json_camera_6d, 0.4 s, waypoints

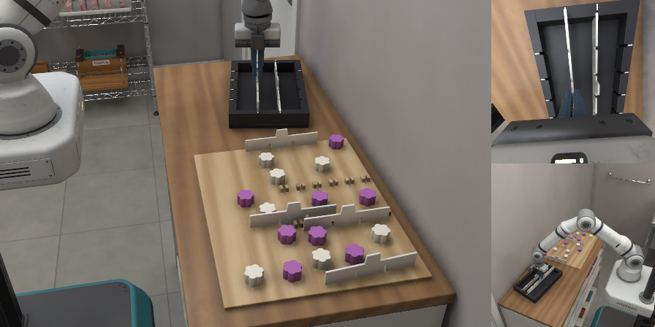R 30 -238 1452, 1 82 57, 100 -1 -1, 3. Base. Camera 723, -1 -82 -57
{"arm": {"position": [0.030, -0.238, 1.452], "rotation": [0.002, -0.569, 0.822, 1.000, -0.005, -0.005], "gripper": 0.003}, "base": [0.000, 0.000, 0.000]}

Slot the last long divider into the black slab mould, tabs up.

{"arm": {"position": [0.030, -0.227, 1.461], "rotation": [0.000, -0.569, 0.822, 1.000, -0.007, -0.005], "gripper": 0.000}, "base": [0.000, 0.000, 0.000]}
